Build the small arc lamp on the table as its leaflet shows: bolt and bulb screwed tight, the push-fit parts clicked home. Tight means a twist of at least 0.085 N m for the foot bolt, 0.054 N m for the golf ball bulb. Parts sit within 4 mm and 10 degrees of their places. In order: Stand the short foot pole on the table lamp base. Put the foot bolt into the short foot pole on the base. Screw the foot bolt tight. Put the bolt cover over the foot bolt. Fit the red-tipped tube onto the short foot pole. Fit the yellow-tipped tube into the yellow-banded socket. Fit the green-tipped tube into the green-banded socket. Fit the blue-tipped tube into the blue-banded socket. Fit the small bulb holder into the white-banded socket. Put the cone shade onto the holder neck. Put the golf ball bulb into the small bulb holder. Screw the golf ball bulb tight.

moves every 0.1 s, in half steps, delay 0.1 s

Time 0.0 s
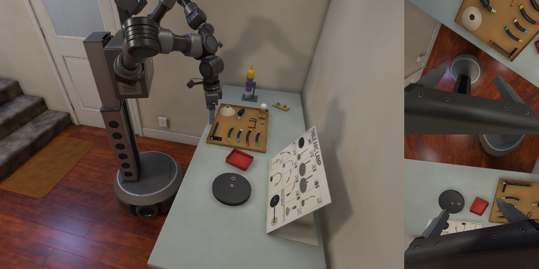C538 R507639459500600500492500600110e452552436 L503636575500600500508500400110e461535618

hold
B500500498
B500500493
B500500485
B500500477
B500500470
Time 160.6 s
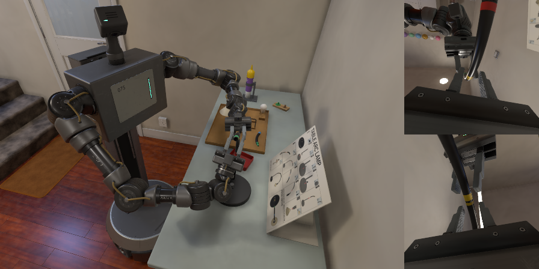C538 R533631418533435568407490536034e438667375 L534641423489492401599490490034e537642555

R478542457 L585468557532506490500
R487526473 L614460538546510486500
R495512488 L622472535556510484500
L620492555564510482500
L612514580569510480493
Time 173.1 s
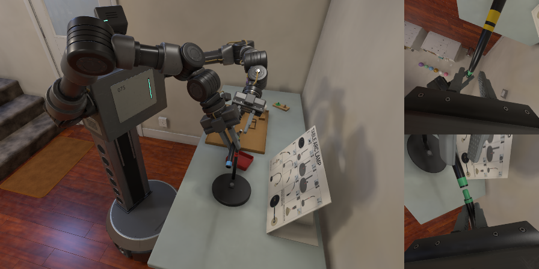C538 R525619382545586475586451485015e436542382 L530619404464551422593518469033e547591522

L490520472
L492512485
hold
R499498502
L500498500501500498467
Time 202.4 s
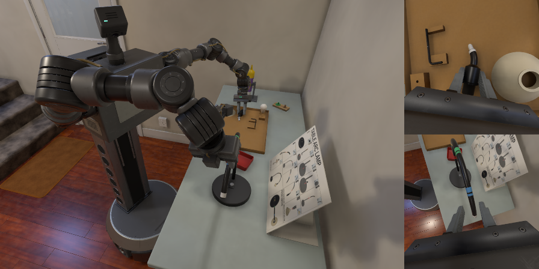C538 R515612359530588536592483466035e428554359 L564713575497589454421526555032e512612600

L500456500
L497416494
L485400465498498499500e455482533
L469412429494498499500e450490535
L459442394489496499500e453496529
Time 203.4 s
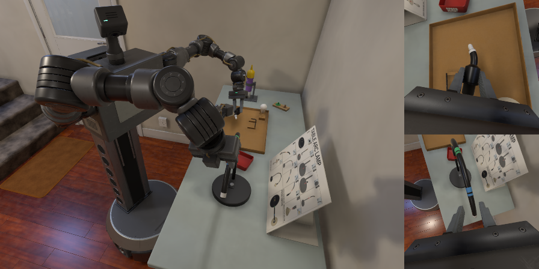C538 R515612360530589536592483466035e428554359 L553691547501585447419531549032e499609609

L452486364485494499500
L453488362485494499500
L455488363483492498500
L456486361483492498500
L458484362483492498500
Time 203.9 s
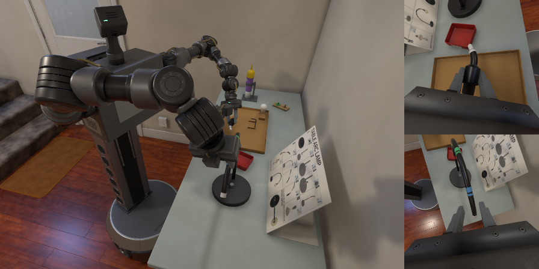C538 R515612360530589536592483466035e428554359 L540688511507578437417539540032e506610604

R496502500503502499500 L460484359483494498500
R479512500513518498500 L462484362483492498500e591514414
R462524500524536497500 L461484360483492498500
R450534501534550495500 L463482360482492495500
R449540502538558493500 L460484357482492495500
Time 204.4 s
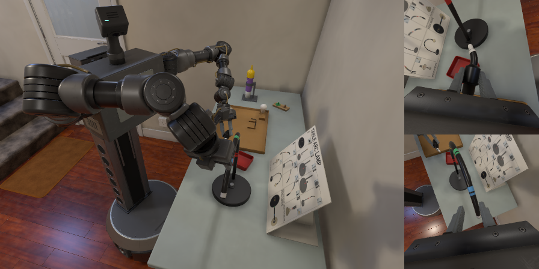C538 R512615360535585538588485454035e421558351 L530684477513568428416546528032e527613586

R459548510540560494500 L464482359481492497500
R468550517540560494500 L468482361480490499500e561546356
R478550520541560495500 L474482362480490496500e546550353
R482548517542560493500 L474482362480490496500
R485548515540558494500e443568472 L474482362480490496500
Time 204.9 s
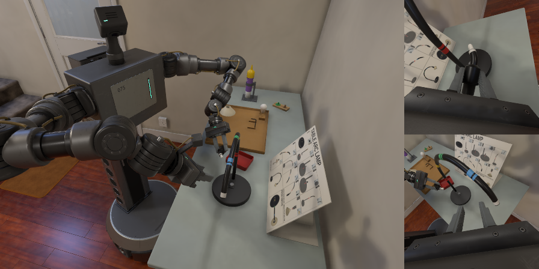C538 R502626363560569540553503415035e396579331 L521680442520556419415552514032e544623552

R488548514540560494500e454560480 L476478358480490496500
R493546512540558494500e469556486 L481478361480490496500
R498548508540558494500e479554489 L485476361478490495500
R503552504540560494500e495550493 L491476359475488496500
R509560500540560494500 L497476360473488495500
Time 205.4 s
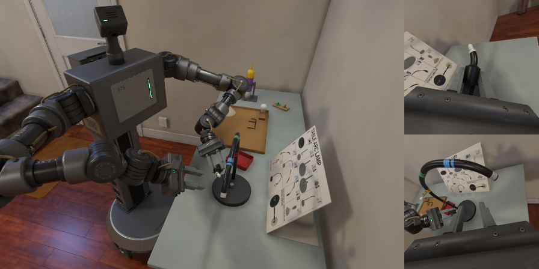C538 R500637366579555527512529405035e386594326 L516675411528542414416555500032e543638518

R524570497538558493500 L508472362472486494500
R540576494532550495500 L517472373472486492500e450532390
R550564495522534498500 L521474396476488494500e458516408
R553544499510516498500 L521480423482492495500e468508433
R536520501 L513488459488494496500e480506465
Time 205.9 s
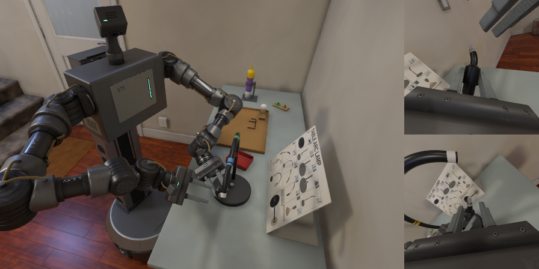C538 R505653365589546503472557423035e395608326 L517669378539521410420556479032e532648491

hold
L500500500498500499500
hold
R500500500
hold
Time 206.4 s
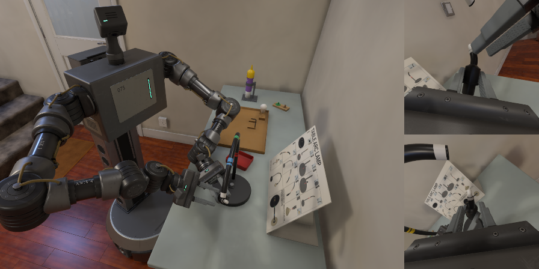C538 R511657365589546500470559425035e399611327 L518667370542515410421556473032e529649486

hold
hold
R512504499505506507500
R523510499510514512500
R532514499510514512500
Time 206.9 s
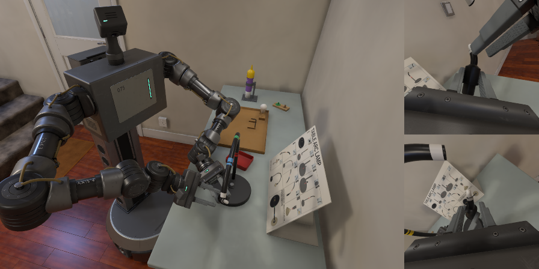C538 R512658365588548499466560427035e400610327 L518667370542515410422556473032e530649486

R534518500507510508500
R530516498
R522514498501502503466
R510508498
R504502500
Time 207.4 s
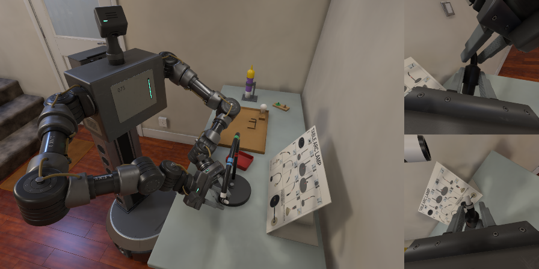C538 R519662364585553496459561432035e410609330 L519667370542515410421556473032e530649486

hold
hold
hold
R498502499498500499500 L499498502500500500520
hold
hold
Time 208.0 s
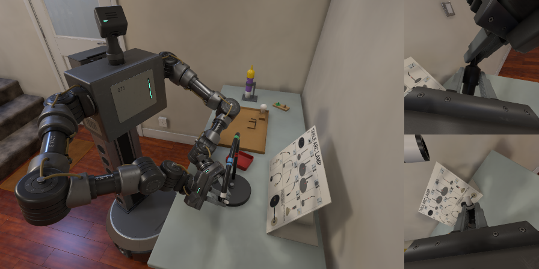C538 R520662364585553496459561433015e410609330 L519667370542514410422555472033e529649486

L500500500
L498500504
L488496527
L475492552
L471492564
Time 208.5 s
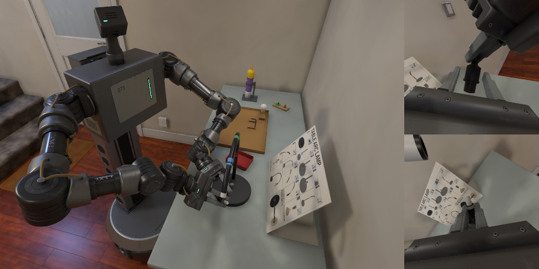C538 R520662364585553496459561432015e410610330 L517666374542514410421555472052e530649487

R500498500498498499500 L474488554499500502500e508502520
R503500490488484496500 L483474523488504514500e511494517
R508502481477468492500 L492456489475510530482
R508502472468456488500e465510488 L497442471465514540500
R507498470463452485500e467504489 L497436467462514546500
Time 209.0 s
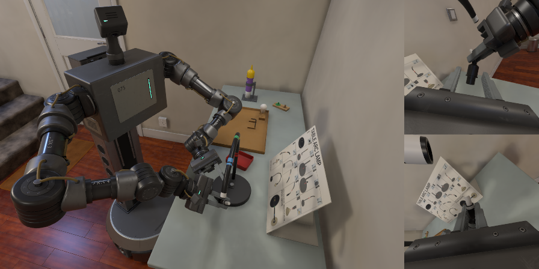C538 R520662363586551501468556424015e408611329 L513661381538511408416545471048e532649492

R503494470461450484500e471498491 L496430469459516548500
R501492469461448484500 L496428469459516548500
R497490467460448486500 L498430470459516548500e495502493
R494486465460448486500 L498430465461516547500
R489484465460448486500 L504438454465514540500
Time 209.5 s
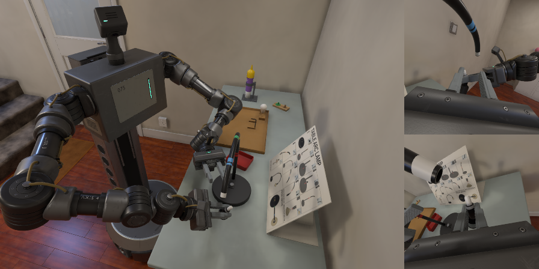C538 R521661355587544523511528405015e402610327 L512644373525492403403498475034e532649492

R485482465461448484500 L509446444472510531500
R481478463460448486500 L511462440483506518500
R478478464462448487500 L510478447
R477468470464450488500 L506492467
R480460483468456488500
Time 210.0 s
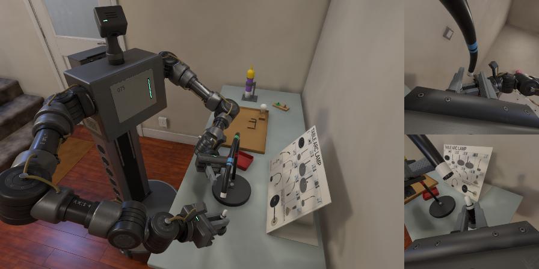C538 R516656345576546547557490418015e402604328 L514633359521478405405472486034e528649483

R491452504477472492500
R500456521
R504470522
hold
hold
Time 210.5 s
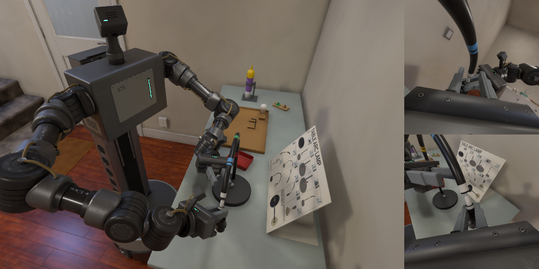C538 R515647347569549553569477431015e404596329 L514633358521478405405472486034e527649482

hold
hold
hold
hold
hold
hold
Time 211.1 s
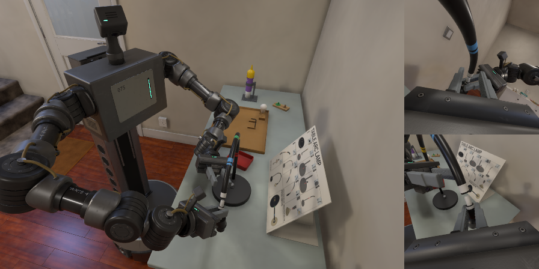C538 R515647346569549553568477431015e404596329 L514633358521478405405472486034e527649482

hold
hold
R502500501
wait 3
R499494502500496500500 L503496481500502500500e499488486
R498490504500492500500 L506492463e493482471
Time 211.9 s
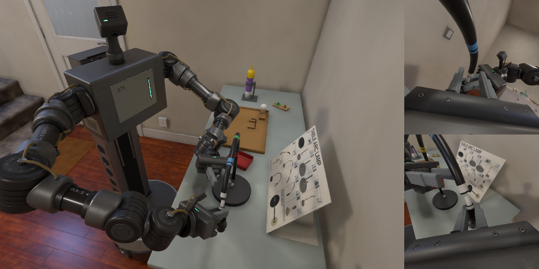C538 R515647346569549553568477431015e404596329 L514633358521479405405472486034e527649482

R501492503 L507490456e488482467
L507494465e487490473
L506494480e492494485
R499498502 L501496494e497498494
Le501498498
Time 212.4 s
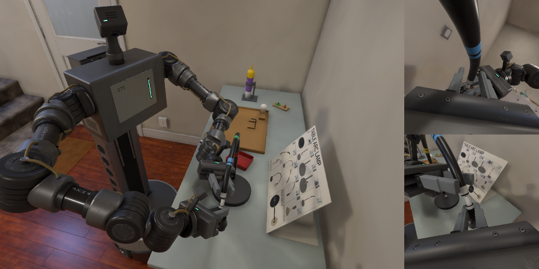C538 R515646347568549555571478433015e406595329 L516631350520479404405472486034e525645476

L499500502500500500466
hold
hold
hold
hold
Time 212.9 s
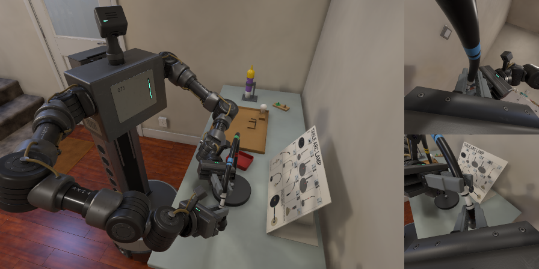C538 R515646347568549555571477433015e405595329 L516631350520478404405472486018e525645475

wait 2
R501496503
R502492505
R502490508
R501490507
R501492507
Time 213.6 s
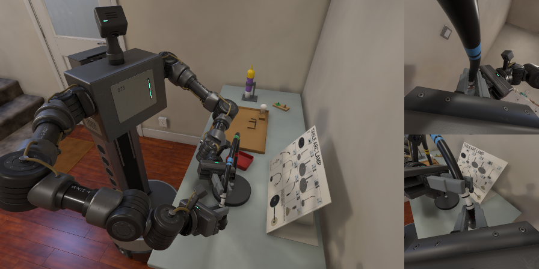C538 R516645347568549555571478433015e405595329 L516631350520478404405472487014e525645475

hold
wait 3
R503494506
R503496506
hold
R502496508
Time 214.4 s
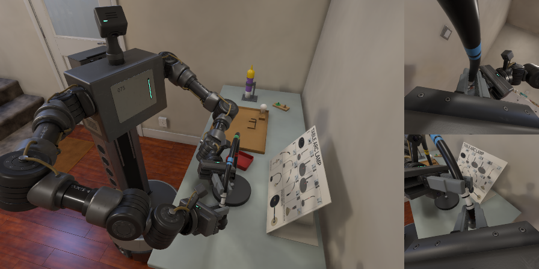C538 R516645347568549555571478433015e405594329 L516631350520478404405472486014e525645475

R500496509
hold
R498496508
R498494508
R499494506
R500492504
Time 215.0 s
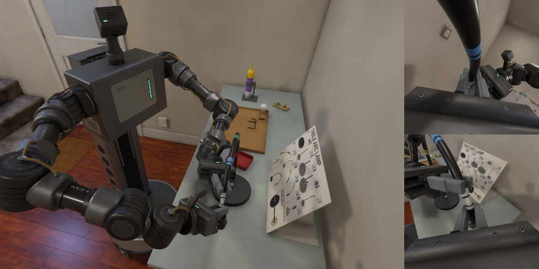C538 R515645347568549554570478432015e405594329 L516631350520478404405472487014e525645476

hold
R501494503
R503494504
hold
R504494505
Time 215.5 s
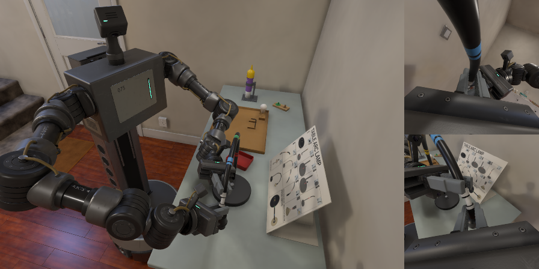C538 R516644347567550555571478433015e405594329 L516631350520478404405472487014e525645475

R503496506
hold
R501496507
hold
R500496509
R501494507
hold
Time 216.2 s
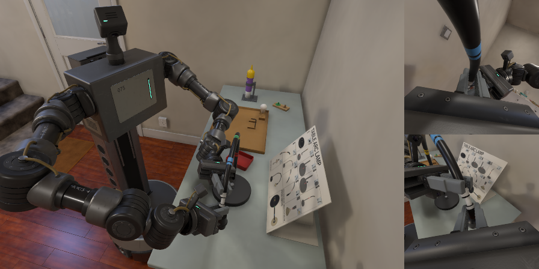C538 R515645347568549555570478433015e405594329 L516631350520478404405472487014e525645476

hold
hold
hold
hold
R501494507
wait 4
R501498503
R500504500
R498510495
R498512492
hold
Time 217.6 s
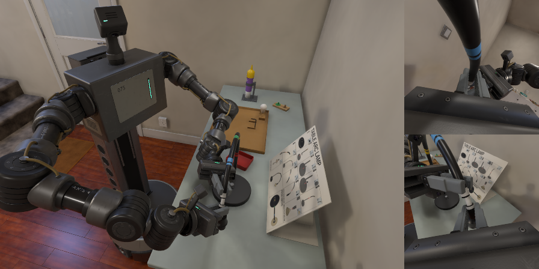C538 R516645347568549555571477433015e405595329 L516631350520479404405472487014e525645475

hold
hold
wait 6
R498496504500498500500
R498492508500496500500
R500490509502496501500
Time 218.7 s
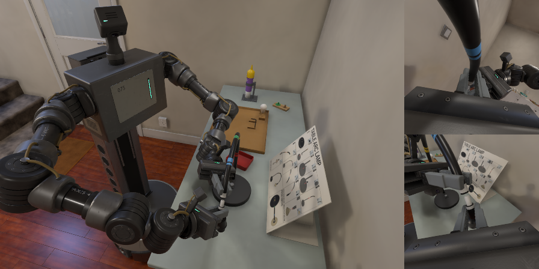C538 R515646346567549556571477434015e405596329 L516631350520479404405472487014e525645475

R500490509
R501490507
R501490507
hold
hold
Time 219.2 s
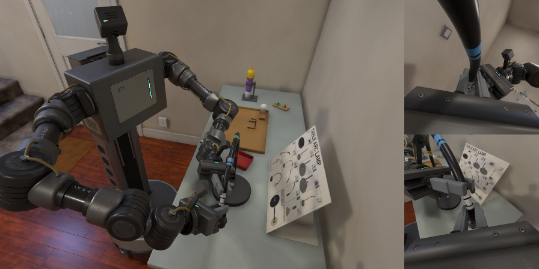C538 R515644348566549557572478434015e406594329 L516631350520478404405472487014e525645475

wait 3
R502490508
R504482514
R505478516501498498500 L499504497
R504478518 L499510493503500499500
R505480516502498496500 L498512490504500500500
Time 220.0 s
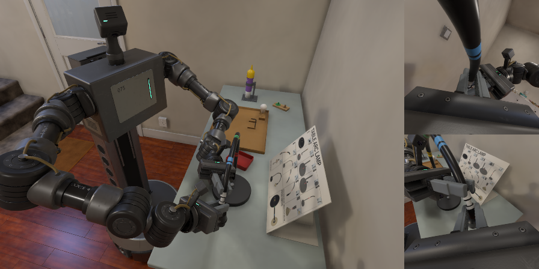C538 R515642349566549557572479434015e406593330 L516631350520478404405472487014e525645475

R504478518503496495500 L499516486506502501500
R504478518 L498520483509502500500
R505476521502494492500 L496520482
L498520483
hold
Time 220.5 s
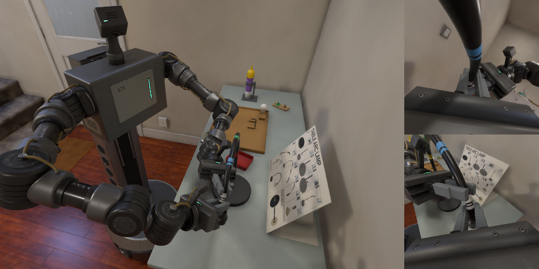C538 R516642349567549556572479433015e405594329 L516631350519479404405471488014e525645475

hold
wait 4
R505476521500496491500
R505476521498500487500
R504474518496504486500e486492497
R503478515498504487500e486492497
